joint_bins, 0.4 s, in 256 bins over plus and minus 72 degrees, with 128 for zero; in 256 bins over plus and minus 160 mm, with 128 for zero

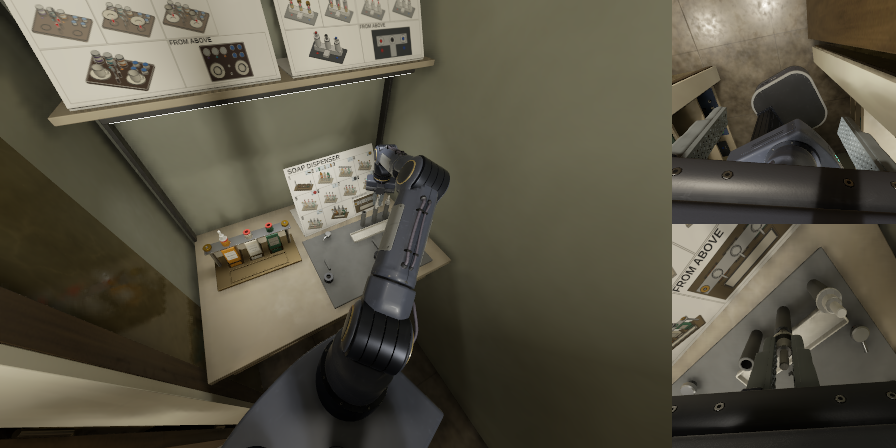R joints 62 46 21 52 -30 70 14, 393 -680 130, 0 0 -100, -83 -57 0, 14. L joints 6 -33 -12 112 -26 94 35, 169 384 390, 0 0 -100, 82 -57 0, 110. Torso joints 587. Base. Head -45 48. Camera 26 -58 779, 47 -47 -75, -71 -70 0

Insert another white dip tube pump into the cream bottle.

125 121 128 123 131 140 126 1 128 128 128 128 128 128 128 255 128 128 128 128 128 128
